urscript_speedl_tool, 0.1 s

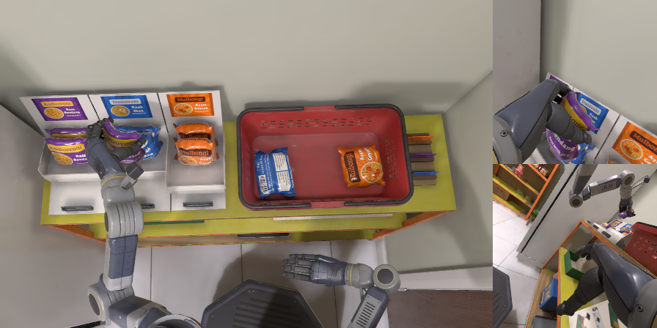R 164 1335 34, -49 87 8, -86 -50 12, 96, tips 16 -18 120, 21 111 121, 4 112 123, -12 112 119, -28 110 98. L -291 988 349, 22 58 78, 86 26 -44, 72, tips 16 8 124, 20 -77 126, 4 -81 125, -13 -75 122, -28 -75 109. Base. Camera 2061, 0 96 26, 100 0 0

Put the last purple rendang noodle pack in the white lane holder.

speedl(in_tool([0.000, 0.000, 0.000, 0.00, 0.00, 0.00]), a=5) # right
rq_move(0) # right
set_thumb([0.000, 0.000, 0.000]) # right
set_index([0.000, 0.000, 0.000]) # right
set_middle([0.000, 0.000, 0.000]) # right
set_ring([0.000, 0.000, 0.000]) # right
set_little([0.000, 0.000, 0.000]) # right
speedl(in_tool([-0.099, -0.171, -0.039, 0.36, 0.40, -0.48]), a=5) # left
rq_move(104) # left
set_thumb([0.000, 0.000, 0.000]) # left
set_index([0.000, 0.000, 0.000]) # left
set_middle([0.000, 0.000, 0.000]) # left
set_ring([0.000, 0.000, 0.000]) # left
set_little([0.000, 0.000, 0.000]) # left
set_base([0.000, 0.000, 0.00])
